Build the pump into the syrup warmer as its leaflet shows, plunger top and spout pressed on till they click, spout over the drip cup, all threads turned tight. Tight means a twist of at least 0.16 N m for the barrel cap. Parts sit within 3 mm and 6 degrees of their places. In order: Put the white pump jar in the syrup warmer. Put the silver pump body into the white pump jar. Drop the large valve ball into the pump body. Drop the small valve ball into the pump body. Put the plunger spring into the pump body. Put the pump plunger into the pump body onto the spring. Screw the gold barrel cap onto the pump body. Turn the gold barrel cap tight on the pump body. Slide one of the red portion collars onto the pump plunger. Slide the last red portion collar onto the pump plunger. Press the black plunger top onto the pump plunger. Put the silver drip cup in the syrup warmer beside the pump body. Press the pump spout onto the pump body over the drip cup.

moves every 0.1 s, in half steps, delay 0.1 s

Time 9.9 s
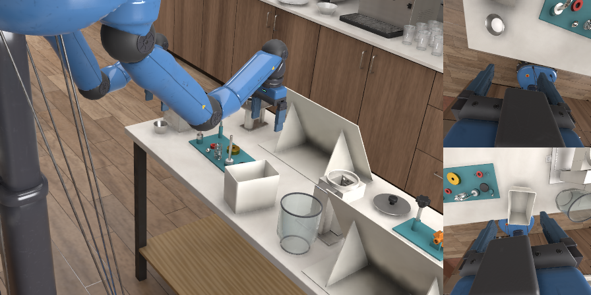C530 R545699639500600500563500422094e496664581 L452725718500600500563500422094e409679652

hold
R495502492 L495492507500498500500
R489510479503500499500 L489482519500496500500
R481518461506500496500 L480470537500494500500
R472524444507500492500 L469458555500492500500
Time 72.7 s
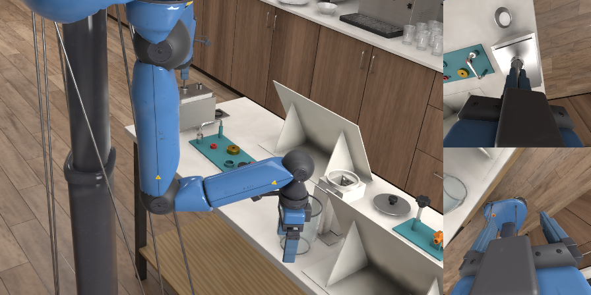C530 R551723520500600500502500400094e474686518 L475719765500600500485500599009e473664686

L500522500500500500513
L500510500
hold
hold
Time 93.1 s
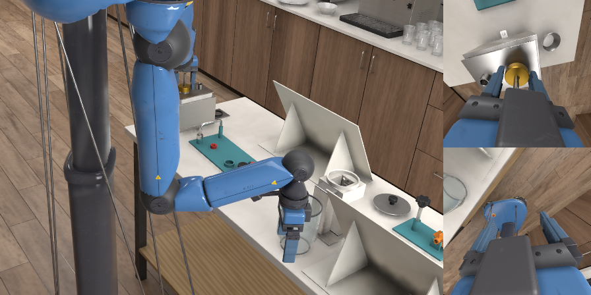C530 R551723520500600500502500400094e474686518 L475729765500600500402500481060e473664685

hold
L500498500500476500500
L500498500500432500500
L500498500500402500500
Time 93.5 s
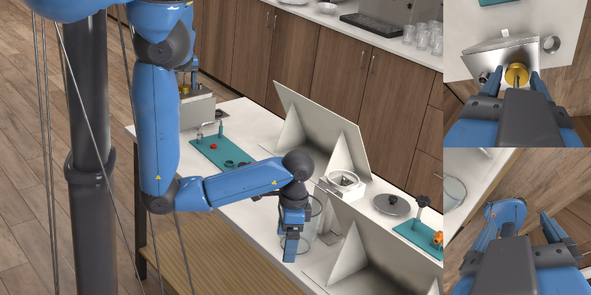C530 R551723520500600500502500400094e474686518 L475729765500600500410500457060e473664686

L500500500500394500500
L500500500499392502500
L498500499499392502500
L500500500500392500500
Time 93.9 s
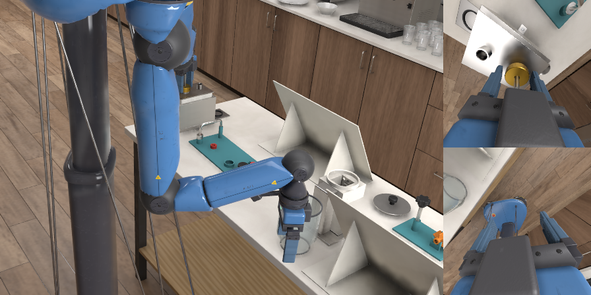C530 R551723520500600500502500400094e474686518 L475729765500600500461500408060e473664686

L500500500500392500500
L500498500500392500500
L500498500500392500500
L498500499500392500500
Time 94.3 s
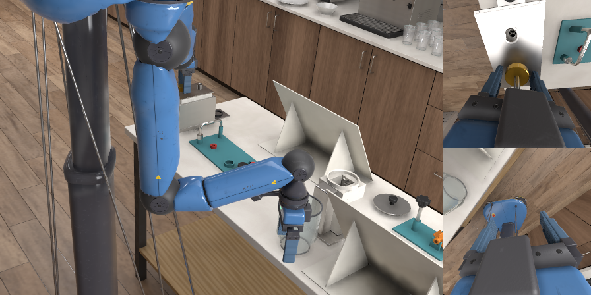C530 R551723520500600500502500400094e474686518 L475729765500600500542500409060e473664686

L500500500500394500500
L500500500500394500500
L500498500500392500500
L500498500500392500500
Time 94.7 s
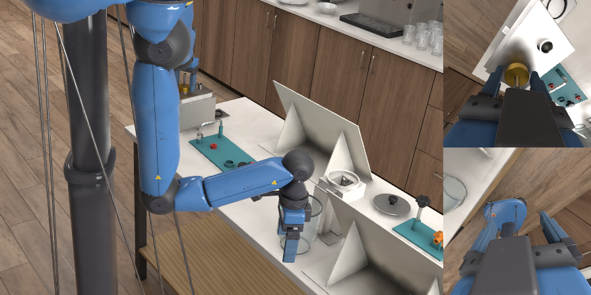C530 R551723520500600500502500400094e474686518 L475729765500600500595500470060e473664686

L501500498500392500500
L501500498500392500500
L500500500500392500500
L500500500500392500500
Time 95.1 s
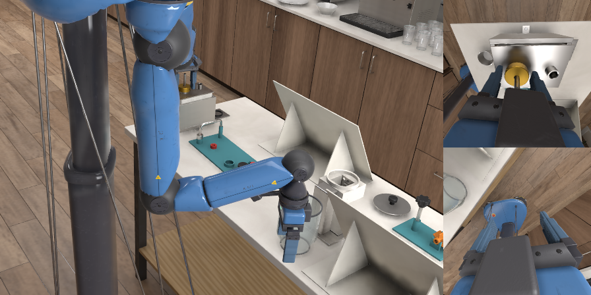C530 R551723520500600500502500400094e474686518 L475729765500600500586500551060e473664686

L500500500500392500500
L500498500500392500500
L498498499500394500500
L498500499500394500500
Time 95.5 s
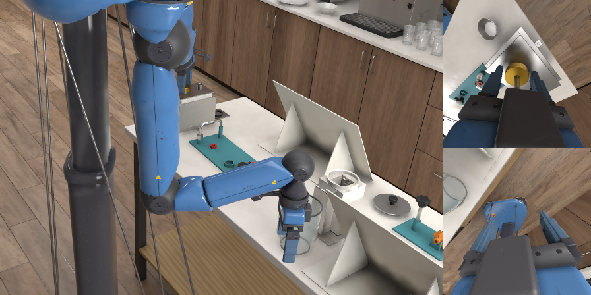C530 R551723520500600500502500400094e474686518 L475729765500600500510500599060e473664686

L500500500499392502500
L500500500499416502500
L500500500500462500500
hold
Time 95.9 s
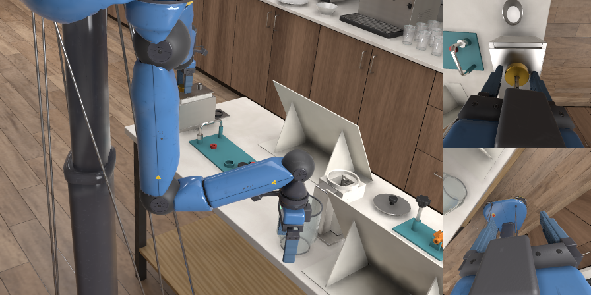C530 R551723520500600500502500400094e474686518 L475729765500600499454501589060e473664686

L500498500
L500498500500500500481
hold
hold
hold
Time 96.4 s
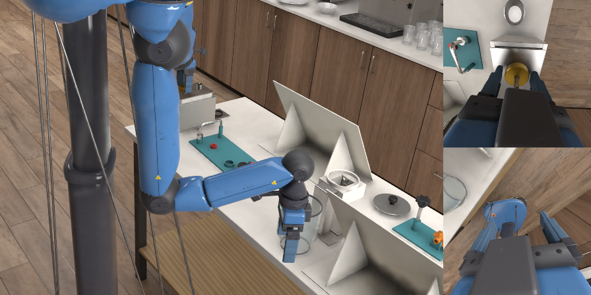C530 R551723520500600500502500400094e474686518 L475729765500600499453501588048e473664686

hold
hold
L500500500500510500492
L500502500500526500500
L500502500500550500500
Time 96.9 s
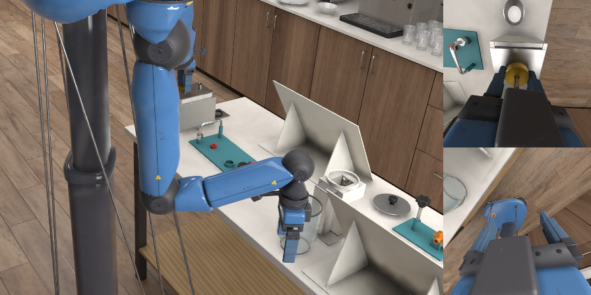C530 R551723520500600500502500400094e474686518 L475729765500600499459501591048e473664686

L500502500500580500500
L500502500500598500500
L500502500501604498500
L500502500501604498500
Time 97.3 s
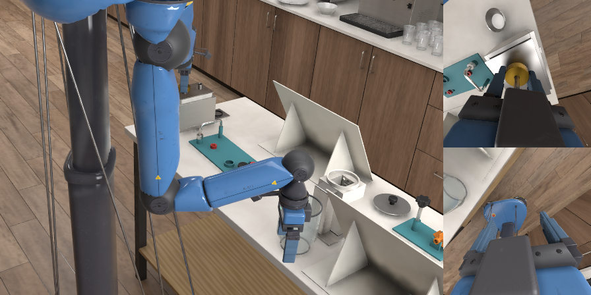C530 R551723520500600500502500400094e474686518 L475729765499600499511501599048e473664686

L500502500500604500500
L500502500500604500500
L500502500500604500500
L500502500500606500500
